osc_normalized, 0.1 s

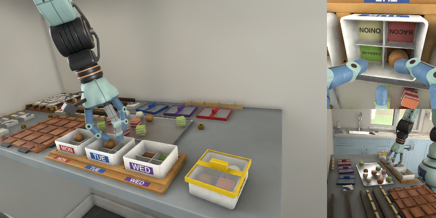R 316 76 917, 14 -15 -98, 26 96 -11, 40, tips 0 -29 147, 24 14 146, -24 14 146. Base. Camera 63 -368 1146, 66 67 -34, 68 -73 -11

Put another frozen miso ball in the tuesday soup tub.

[0.000, 0.000, 0.000, 0.000, 0.000, 0.000, 0.43, 0.000, 0.000, 0.000, 0.000, 0.000, 0.000, 0.000, 0.000, 0.000, 0.000, 0.000, 0.000]
